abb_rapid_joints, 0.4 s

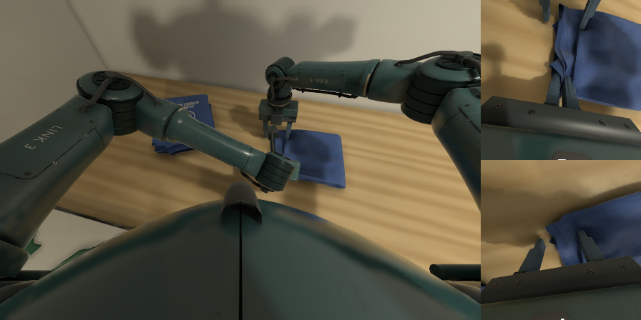R joints 87 18 -106 68 -87 80 -116, 535 -123 26, -7 -10 -99, -23 -97 12, 60. L joints 82 0 -112 105 -145 75 108, 410 -107 26, 60 -21 -77, -24 -97 7, 7. Torso joints 343. Base. Head 0 54. Camera 102 0 481, 58 0 -81, 0 -100 0
T_ROB_R: MoveAbsJ [87.0,18.5,-105.8,68.5,-87.1,80.5,-116.2], vmax, fine, tool0;
T_ROB_R: g_MoveTo 60.2;
T_ROB_L: MoveAbsJ [81.8,0.1,-111.6,104.6,-145.0,75.4,108.1], vmax, fine, tool0;
T_ROB_L: g_MoveTo 6.6;
Set_torso [343.0];
Set_base [0.0,0.0,0.0];
Set_head [0.1,54.4];

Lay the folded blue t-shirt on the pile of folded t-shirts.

T_ROB_R: MoveAbsJ [86.0,18.3,-106.1,67.9,-87.3,80.0,-116.4], vmax, fine, tool0;
T_ROB_L: MoveAbsJ [81.8,-0.8,-112.6,104.7,-146.9,76.9,108.9], vmax, fine, tool0;
T_ROB_L: g_MoveTo 6.8;
Set_base [0.2,0.1,0.0];
